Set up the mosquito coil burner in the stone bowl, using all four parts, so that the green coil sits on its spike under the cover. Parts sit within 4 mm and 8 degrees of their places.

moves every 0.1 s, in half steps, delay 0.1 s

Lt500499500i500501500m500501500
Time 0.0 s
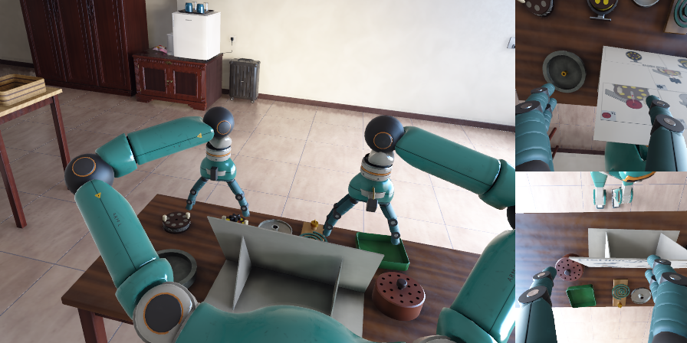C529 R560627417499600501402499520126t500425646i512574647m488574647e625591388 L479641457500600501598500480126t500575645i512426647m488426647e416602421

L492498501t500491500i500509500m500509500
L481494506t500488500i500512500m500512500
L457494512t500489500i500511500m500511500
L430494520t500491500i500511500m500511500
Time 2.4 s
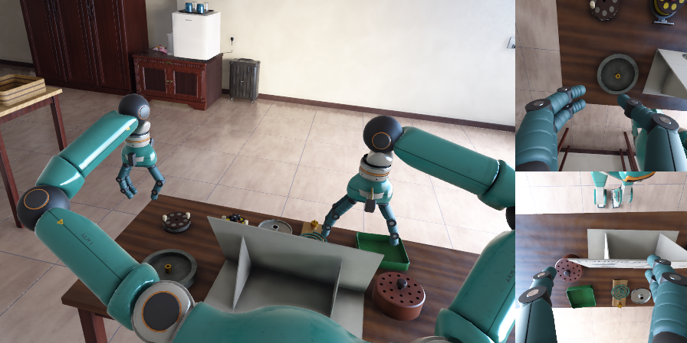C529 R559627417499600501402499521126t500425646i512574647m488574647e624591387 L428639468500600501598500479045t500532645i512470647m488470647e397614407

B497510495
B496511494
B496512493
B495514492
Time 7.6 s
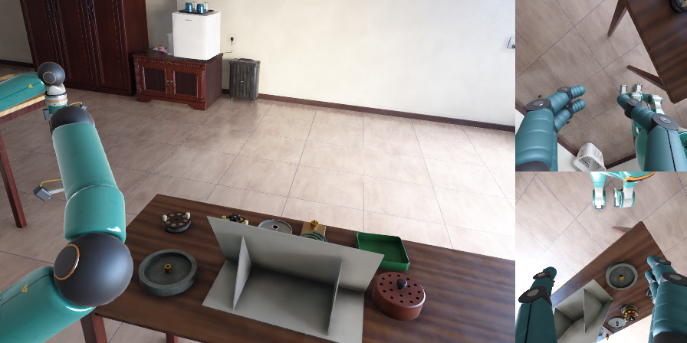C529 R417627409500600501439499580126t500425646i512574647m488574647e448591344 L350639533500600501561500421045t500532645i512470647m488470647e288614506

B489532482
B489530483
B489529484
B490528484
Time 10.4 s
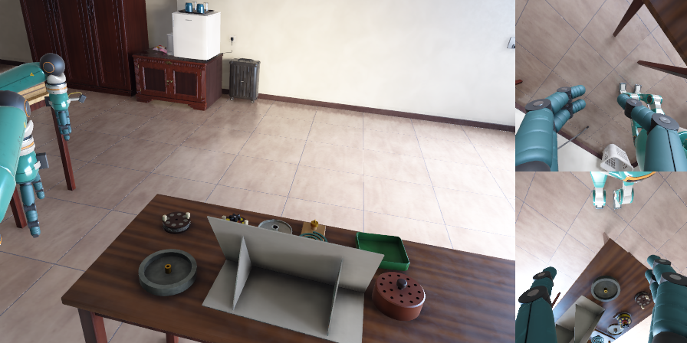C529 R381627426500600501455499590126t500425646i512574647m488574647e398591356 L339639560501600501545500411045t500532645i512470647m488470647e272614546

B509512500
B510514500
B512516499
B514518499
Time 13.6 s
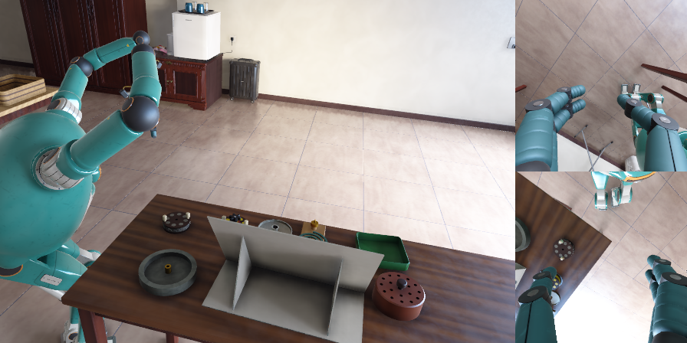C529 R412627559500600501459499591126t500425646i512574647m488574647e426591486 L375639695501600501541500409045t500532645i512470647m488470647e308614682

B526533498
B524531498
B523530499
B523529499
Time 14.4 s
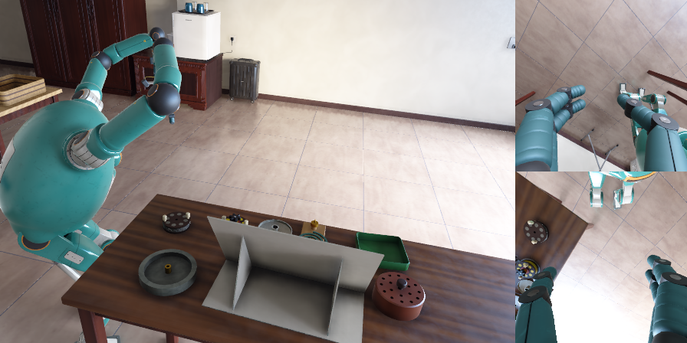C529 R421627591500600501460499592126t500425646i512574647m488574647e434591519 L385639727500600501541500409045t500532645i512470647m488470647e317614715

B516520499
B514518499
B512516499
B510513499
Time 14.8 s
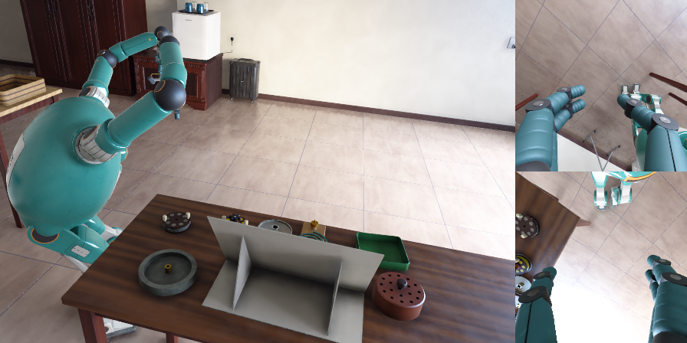C529 R423627601500600501460499592126t500425646i512574647m488574647e437591529 L388639737500600501540500409045t500532645i512470647m488470647e321614726

B509511499
B507509499
B505507500
B504504500
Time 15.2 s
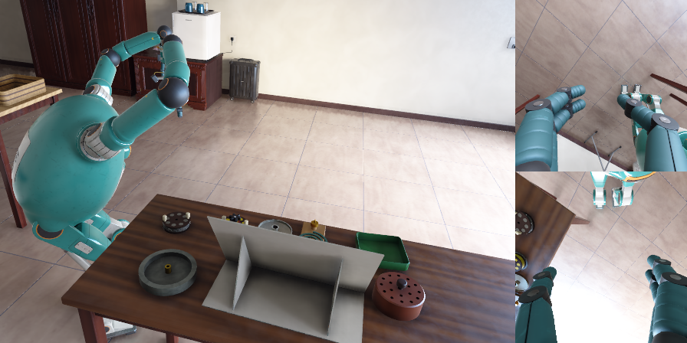C529 R425627606500600501460499592126t500425646i512574647m488574647e438591535 L390639743500600501540500408045t500532645i512470647m488470647e323614732

hold
hold
hold
hold
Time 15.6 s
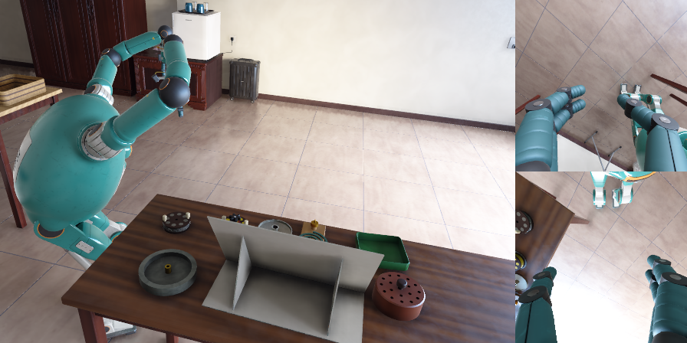C529 R425627607500600501460499592126t500425646i512574647m488574647e439591537 L390639743501600501540500408045t500532645i512470647m488470647e323614734

hold
hold
hold
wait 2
B502501496
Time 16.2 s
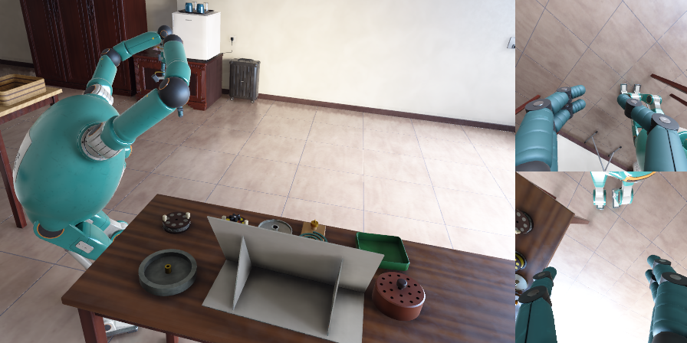C529 R425627607500600501460499592126t500425646i512574647m488574647e439591537 L390639743501600501540500408045t500532645i512470647m488470647e323614734

B506504490
B510507484
B514509478
B518511472
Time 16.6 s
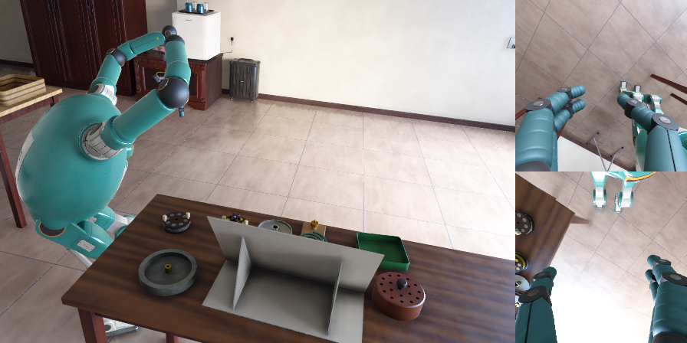C529 R427626607500600501464499593126t500425646i512574647m488574647e438591536 L397639744501600501537500407045t500532645i512470647m488470647e328614736

B522513466
B525515460
B529517454
B532519449
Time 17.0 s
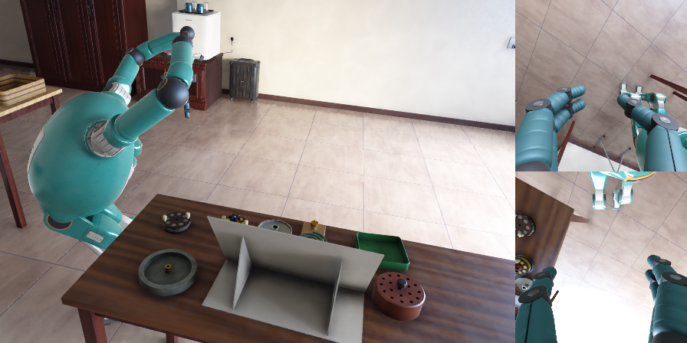C529 R435626606501600501474499597126t500425646i512574647m488574647e438591534 L421639746501600501526500403045t500532645i512470647m488470647e349614745

B536521445
B538523440
B541524436
B544525432
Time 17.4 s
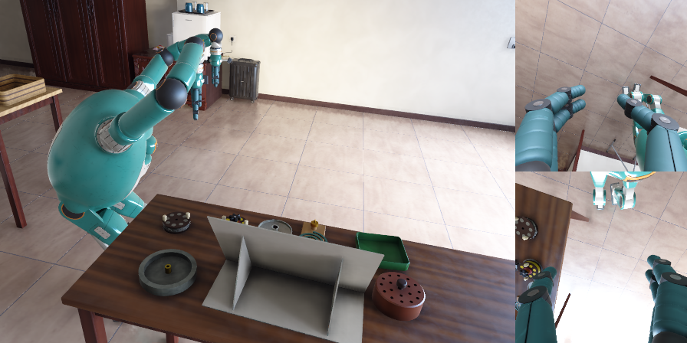C529 R447627603501600501492499600126t500425646i512574647m488574647e437591532 L457639743501600500509500400045t500532645i512470647m488470647e385614754

B546526429
B548527425
B550527422
B552528420
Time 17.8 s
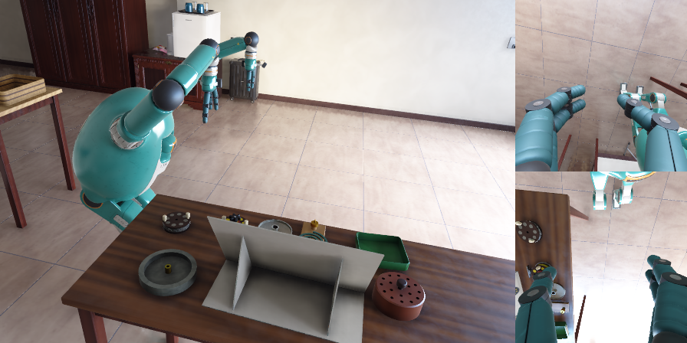C529 R460626595501600501514499599126t500425646i512574647m488574647e436591529 L502639730501600500486500401045t500532645i512470647m488470647e433614757

B552529419
B553530418
B554530417
B554529417
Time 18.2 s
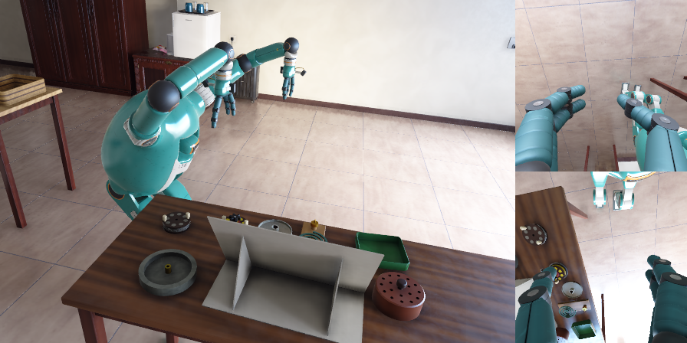C529 R474626584501600501539499592126t500425646i512574647m488574647e433591525 L548639704501600500462500408045t500532645i512470647m488470647e488614747

B553529417
B553529418
B552529419
B551528421
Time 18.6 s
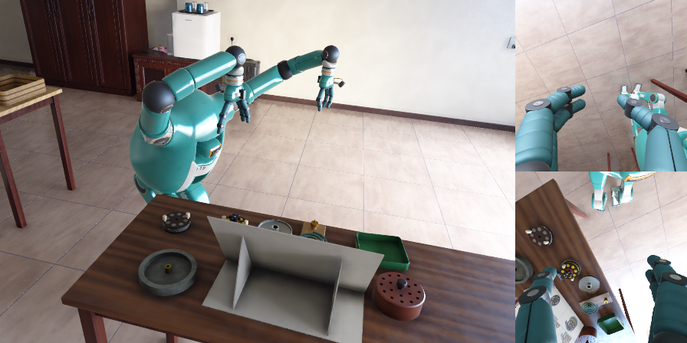C529 R484626569501600500561499579126t500425646i512574647m488574647e429591523 L586639666501600500440500420045t500532645i512470647m488470647e539614723

B550528423
B548527425
B546526428
B544525432
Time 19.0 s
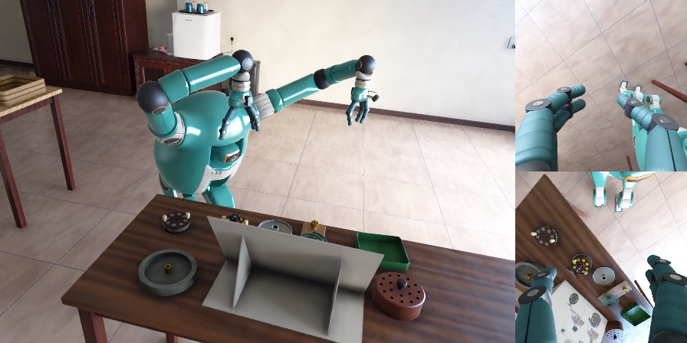C529 R489627553501600500578499563126t500425646i512574647m488574647e425591521 L611639623501600500423500437045t500532645i512470647m488470647e580614690

B541524436
B538522440
B536521444
B533519449
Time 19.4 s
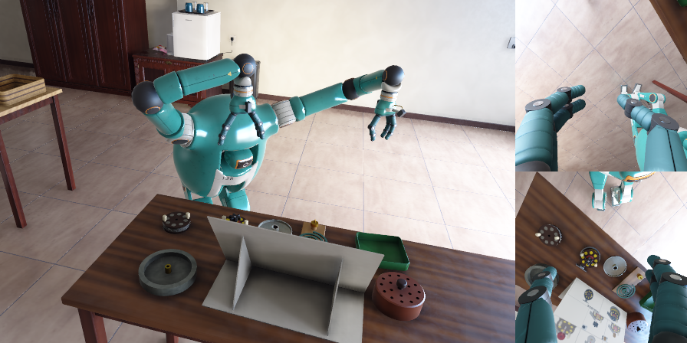C529 R491627540501600500588499547126t500425646i512574647m488574647e422591521 L624639585500600500412500453045t500532645i512470647m488470647e607614655

B529517454
B525515460
B521513465
B518511471
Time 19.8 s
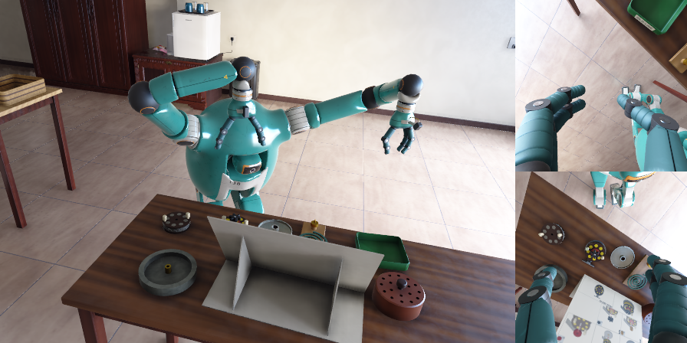C529 R491627530501600500594499534126t500425646i512574647m488574647e420591521 L629639557501600500406500465045t500532645i512470647m488470647e622614627

B514509478
B510507484
B506504490
hold
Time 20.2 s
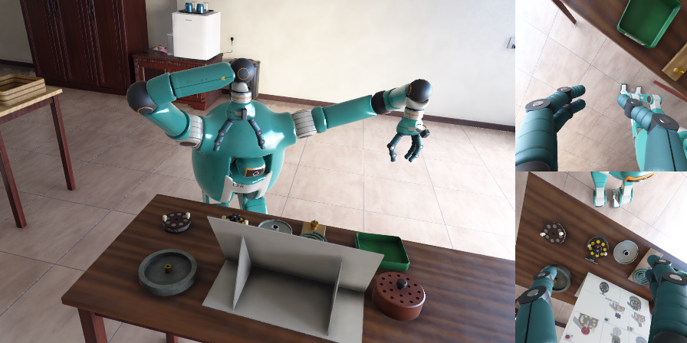C529 R490627526501600500596499528126t500425646i512574647m488574647e418591521 L630639543500600500404500471045t500532645i512470647m488470647e628614612

hold
hold
hold
hold
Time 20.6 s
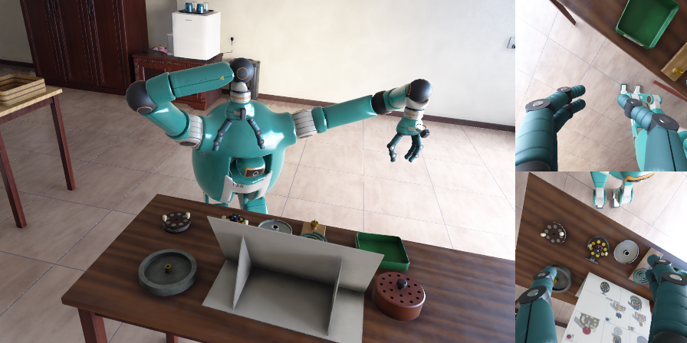C529 R490626526501600500596499528126t500425646i512574647m488574647e418591521 L629639543501600499404500472045t500532645i512470647m488470647e628614611

R512500497t500504500i500496500m500496500
R527502492t500512500i500488500m500488500
R549510486
R568520482t500510499i500489499m500489499
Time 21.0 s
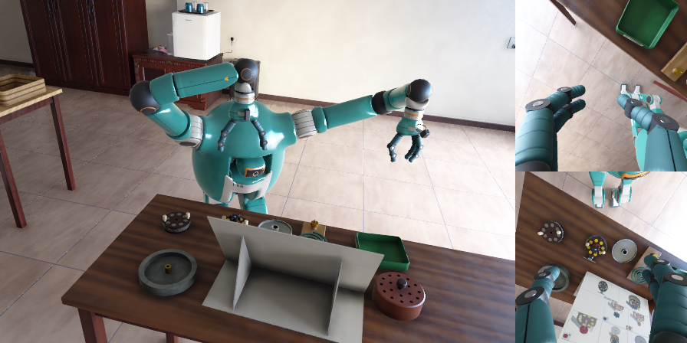C529 R494627525501600500596499528116t500432646i512566647m488566647e421591521 L629639543501600499404500472045t500532645i512470647m488470647e628614611

R580536479t500507499i500490499m500490499
R578554478t500506500i500489500m500489500e570510482
R570570482t500506500i500488500m500488500e558516483
R557582485t500506500i500487500m500487500e548526480
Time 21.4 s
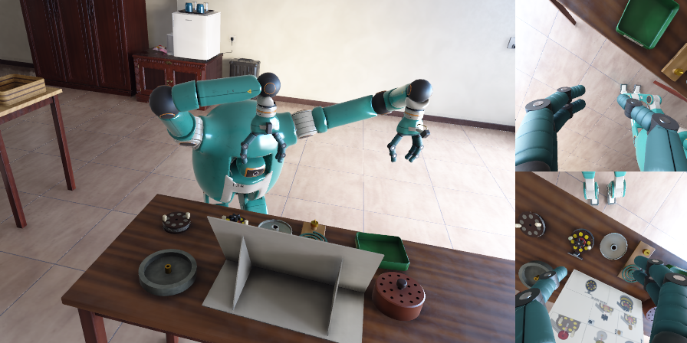C529 R511636520500600500596500528095t500442645i512553646m488553646e436592516 L629639543501600499404500472045t500532645i512470647m488470647e628614611

R543590488500500500500t500507500i500488500m500488500e538534477
R533596491t500508500i500488500m500488500e530538476
R525600494t500509500i500489500m500489500e524538478
R518600496t500509500i500495500m500495500e520540480
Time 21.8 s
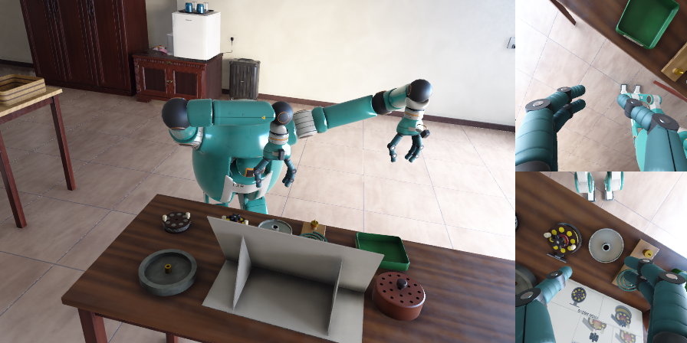C529 R520657518500600500596500528072t500450646i512539647m488539647e445599512 L629639543501600499404500472045t500532645i512470647m488470647e628614611

R512600497t500509500i500495500m500495500e518542479
R508600499t500509500e516546479
R504588500t500501500i500498500m500498500e513540483
R500576502t500509499i500491499m500491499e513536487
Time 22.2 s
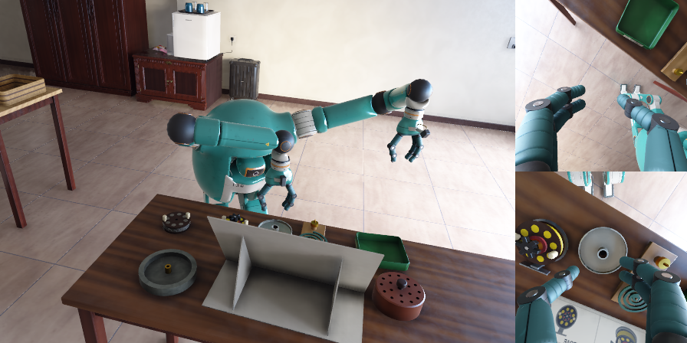C529 R523679517500600500596500527056t500460646i512534647m488534647e449609507 L629639543501600499404500472045t500532645i512470647m488470647e628614611

R500550500500500500500t500505500i500499500m500499500e509522493
R500532500i500501500m500501500
R500514500
R500506500
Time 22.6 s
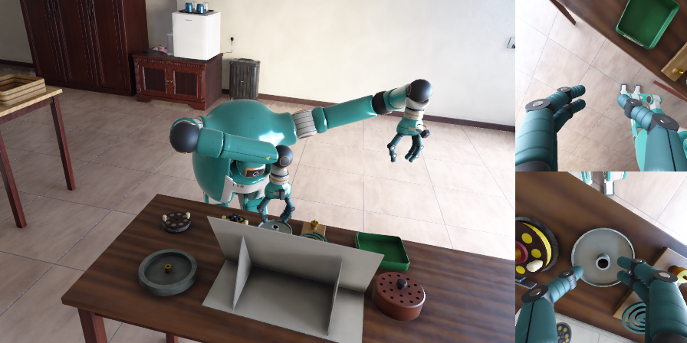C529 R523689517500600500596500527049t500465645i512532646m488532646e451614505 L629639543501600499404500472045t500532645i512470647m488470647e628614611

hold
hold
hold
R500506500
R500516498
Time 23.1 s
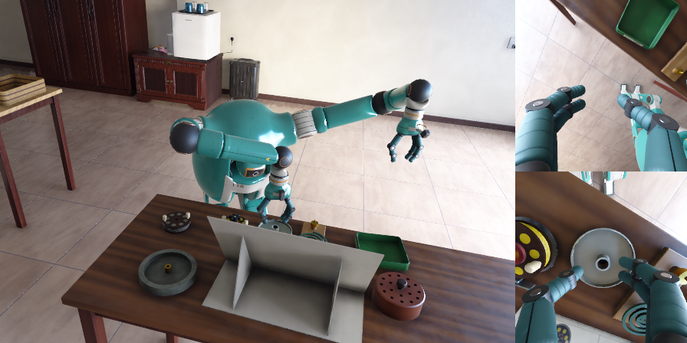C529 R523690517500600500596500528050t500466645i512533646m488533646e451615505 L629639543501600499404500472045t500532645i512470647m488470647e628614611

R500526498
R500532500
R498526500
R498516500t500504500i500496500m500496500
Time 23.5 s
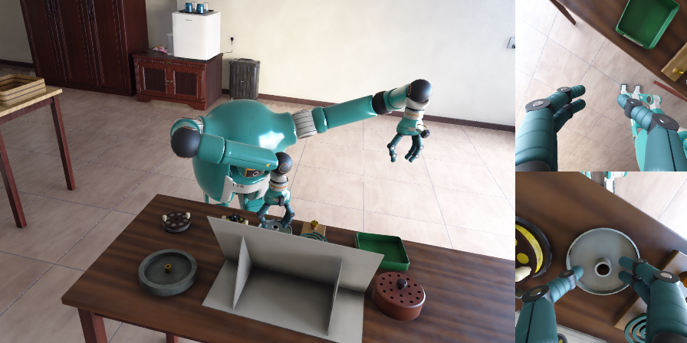C529 R523696517500600500596500528050t500466645i512533646m488533646e452618504 L629639543501600499404500472045t500532645i512470647m488470647e628614611

R500510500t500512500i500488500m500488500
R500506500t500512500
Rt500512500i500488500m500488500
R500500500t500506500i500496500m500496500
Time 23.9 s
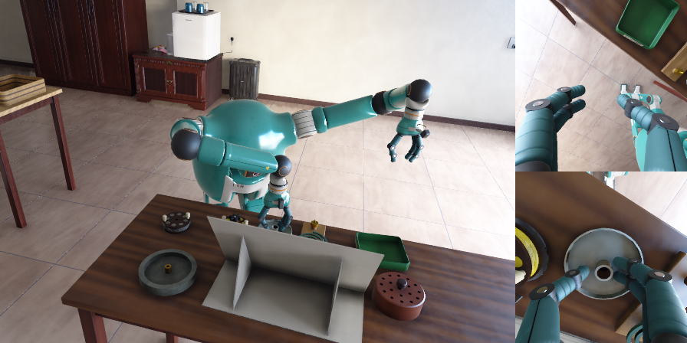C529 R523698516500600500596500527030t500476646i512523647m488523647e452619504 L629639543501600499404500472045t500532645i512470647m488470647e628614611

Rt500505498i500497499m500497499
Rt500510497i500492498m500492498
Rt500515494i500488496m500487496
Rt500514495i500489497m500487496
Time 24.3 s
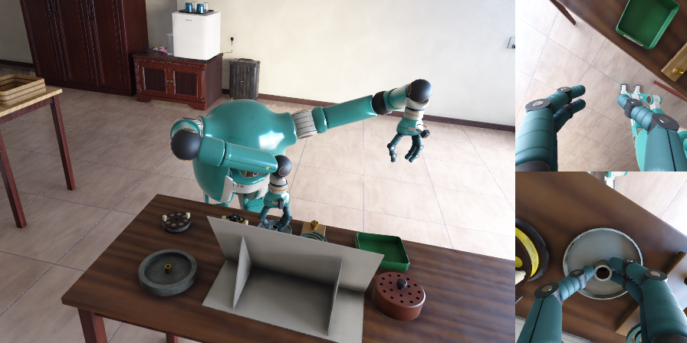C529 R523698516500600500596500527018t500483644i512517645m488519646e452619504 L629639543501600499404500472045t500532645i512470647m488470647e628614611

Rt500513495m500486496
Rt500511496i500494498m500488496
R500498500t500508497i500496499m500490497
R500488500
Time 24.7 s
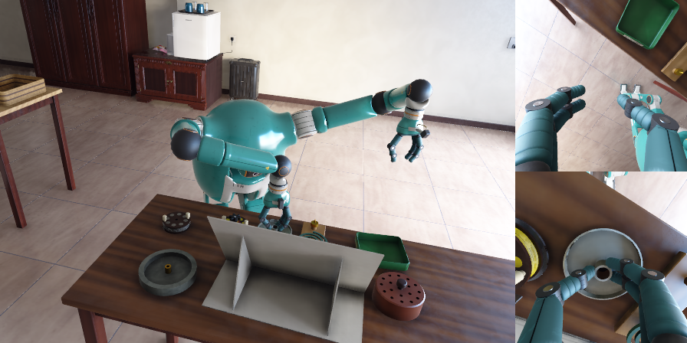C529 R523698516500600500596500527016t500483644i512515645m488519646e452619504 L629639543501600499404500472045t500532645i512470647m488470647e628614611

R500474500t500509497
R500450498e491468509
R496428498
R488408495t500511496i500495498m500489496
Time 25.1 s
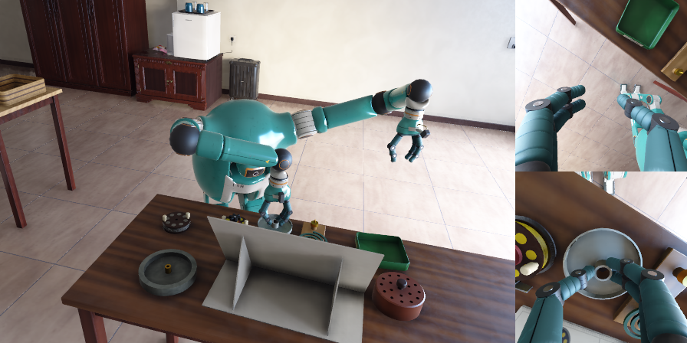C529 R523689516500600500596500527017t500483645i512515645m488519646e451616504 L629639543501600499404500472045t500532645i512470647m488470647e628614611

R479404492t500512495i500493498m500488496
R457420486t500514494i500492497m500486495
R436444479e427476510
R416470471500500498500e411488511
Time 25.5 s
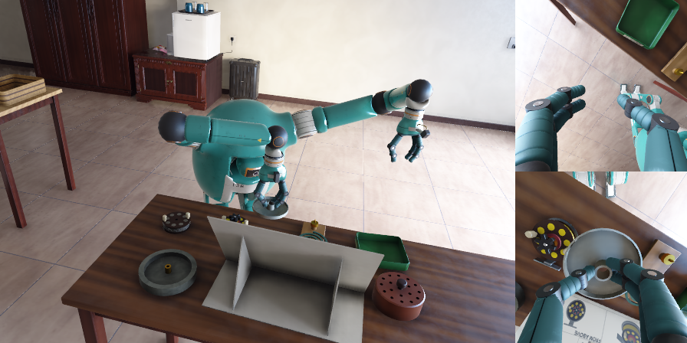C529 R516671514500600500596500528016t500484644i512515645m488519646e443608507 L630639543500600499404500472045t500532645i512470647m488470647e628614611

R405490464e401504510
R401500456502500500500e403514512
R404502452e408516518
R406502448e414516523
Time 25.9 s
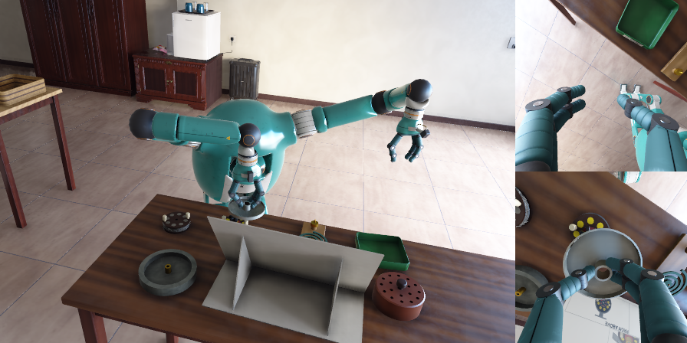C529 R495668505502600501596498528016t500484644i512515645m488519646e422608510 L629639543500600499404500472045t500532645i512470647m488470647e628613611

R408500446
R409498440500500500500
R413500435
R417500431
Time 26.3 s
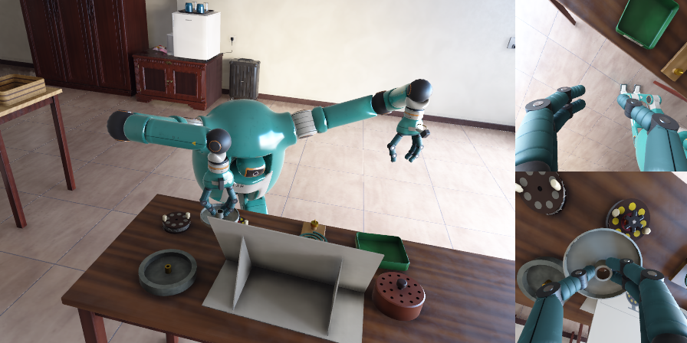C529 R474668492502600501596498528016t500484644i512514645m488519646e404612515 L629639543500600499404500472045t500532645i512470647m488470647e628614611

R422500427e466512517
R424500423e475508514
R428500422e485510507
R430502420500500500500e494512500
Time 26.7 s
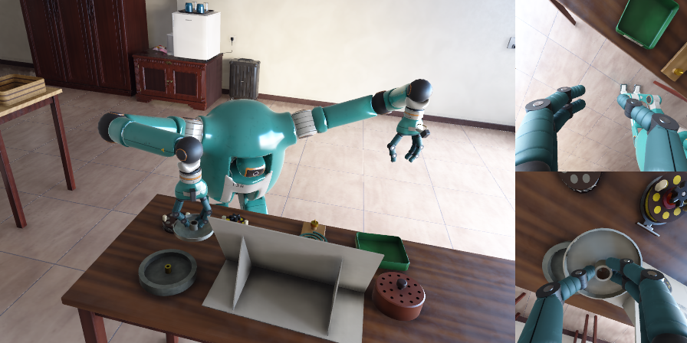C529 R457668476502600501596498528016t500484644i512515645m488519646e396615519 L629639543501600499404500472045t500532645i512470647m488470647e628614611

R438508423e502510494
R455534438
R469562457
R484568477498500500500
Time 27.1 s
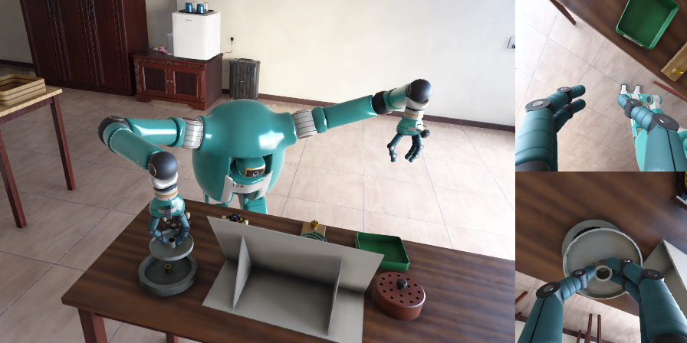C529 R445674461503600502596497528016t500484644i512515645m488519646e396618517 L629639543501600499404500472045t500532645i512470647m488470647e628614611

R495560492
R500544500
R500530502t500511496i500494498m500487496
R500516502t500508497i500496499m500489496
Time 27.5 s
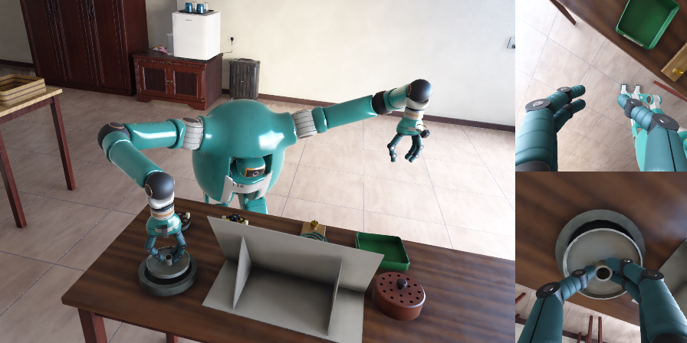C529 R444686458503600501596497528016t500484644i512515645m488519646e395623516 L629639543501600499404500472045t500532645i512470647m488470647e628614611

R500506500
Rt500510496m500488496
Rt500511496i500494498m500487496
Rt500513495i500492497m500486495
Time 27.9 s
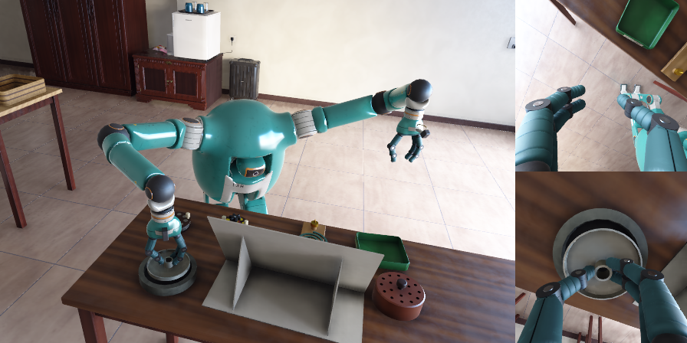C529 R444687458503600501596497528016t500483645i512515646m488519646e395624516 L629639543501600499404500472045t500532645i512470647m488470647e628614611

Rt500514495m500485495
hold
hold
R498498502
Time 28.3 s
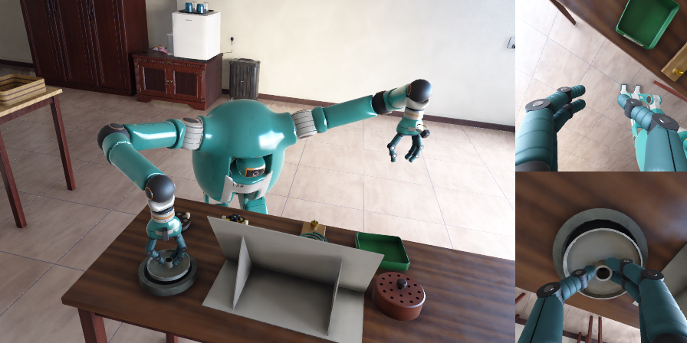C529 R444687458503600501596497528016t500484645i512514645m488519646e395624516 L629639543501600499404500472045t500532645i512470647m488470647e628614611

R496498506500500502500
R496502506
R498508504502500502500
R500510502
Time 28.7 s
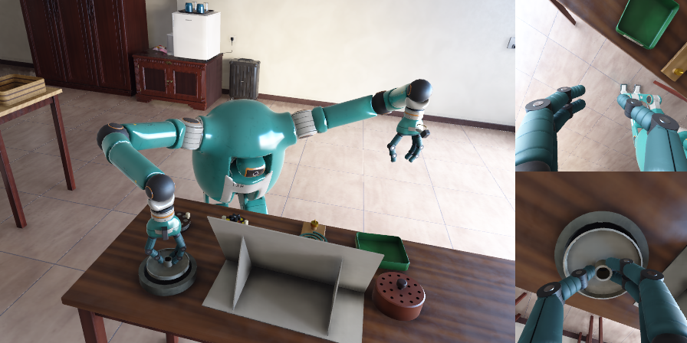C529 R443687459502600501596498528016t500484645i512514645m488519646e395624516 L629639543501600499404500472045t500532645i512470647m488470647e628614611

R500510500
R500510500
R500510500
R500510500
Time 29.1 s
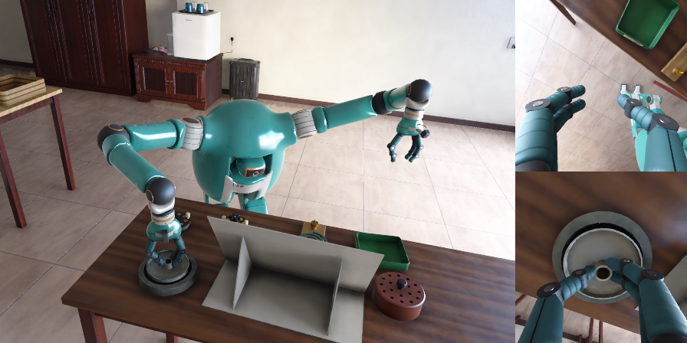C529 R443690459501600501596499528016t500484645i512514645m488519646e395624516 L629639543501600499404500472045t500532645i512470647m488470647e628614611

R500510500
R500510500
R500510500
R500510500e500496502
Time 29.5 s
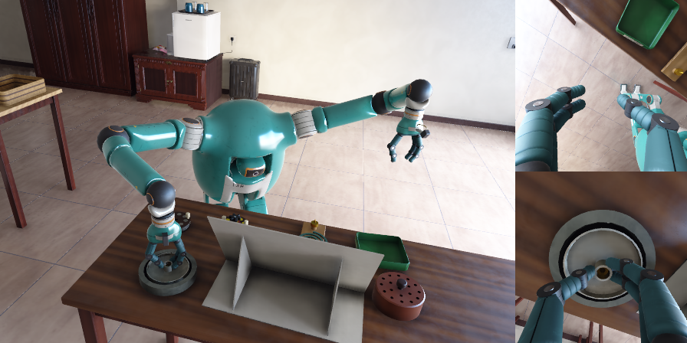C529 R443692459501600501596498528016t500484645i512514645m488519646e395625516 L629639543501600499404500472045t500532645i512470647m488470647e628614611

R500510500
R502508500
hold
hold
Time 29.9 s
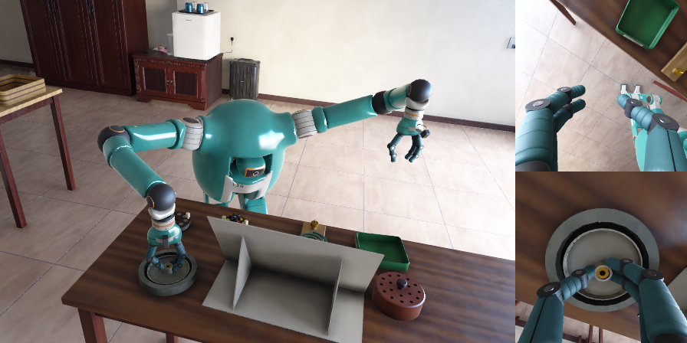C529 R443694459501600501596499528016t500484645i512514645m488519646e395625515 L629639543501600499404500472045t500532645i512470647m488470647e628614611

R500502500500498500500t500510496i500494498m500488496
Rt500503499i500498500m500496499
Rt500499500i500501500m500501500
Rt500498500i500502500m500502500
Rt500497500i500504500m500503500
Rt500496500i500505500m500504500
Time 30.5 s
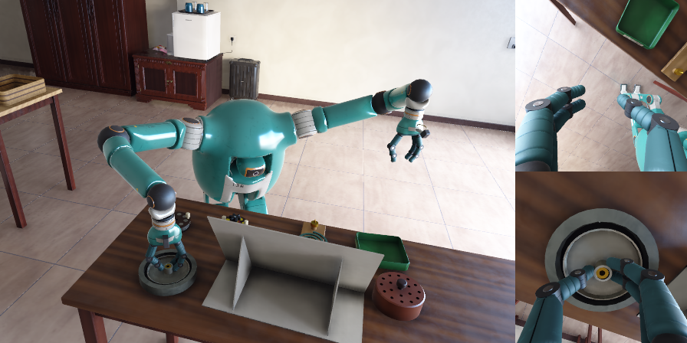C529 R443694459501600501596499528019t500482645i512516646m488520647e395625515 L629639543501600499404500472045t500532645i512470647m488470647e628614611

R500500500t500488500i500512500m500511500
Ri500511501m500508500
Ri500509501
hold
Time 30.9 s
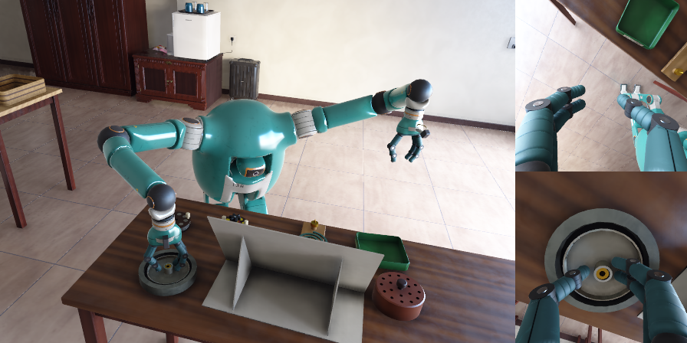C529 R443694459501600501596499528037t500473645i512525646m488528647e395625515 L629639543501600499404500472045t500532645i512470647m488470647e628614611

hold
hold
R500496500i500501500
R500486500
R500470502
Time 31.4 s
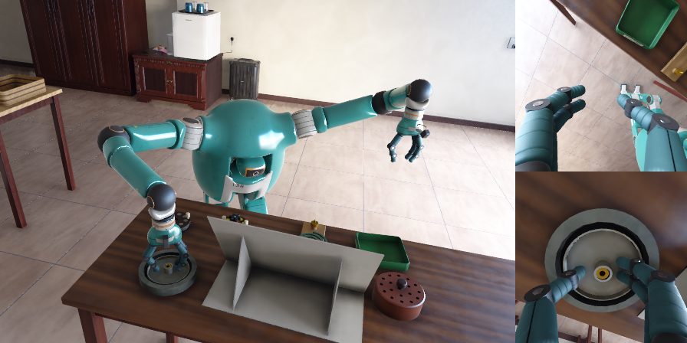C529 R443694459501600501596499528043t500469645i512529647m488530647e395625516 L629639543501600499404500472045t500532645i512470647m488470647e628614611

R501452506
R511440515
R531440539
R549450560
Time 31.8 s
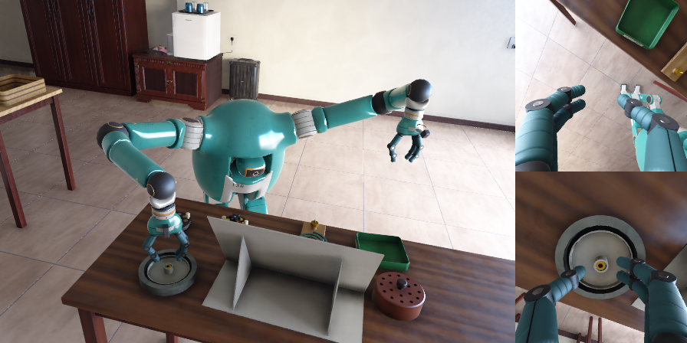C529 R444684461501600501596498528043t500469645i512530647m488530647e394622517 L629639543501600499404500472045t500532645i512470647m488470647e628614611

R564464570e503476506
R573478568500500500500e516476497
R581488563
R586494557
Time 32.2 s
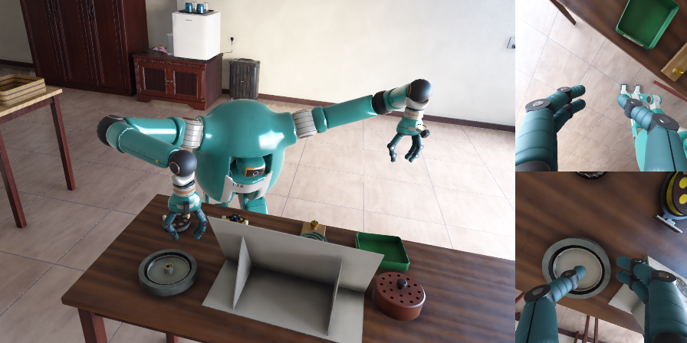C529 R457676476501600500596499529044t500469645i512530647m488530647e395617518 L629639543501600499404500472045t500532645i512470647m488470647e628614611

R588498553500500500500
R588500553
R590500550e564484473
R593500546e572484474
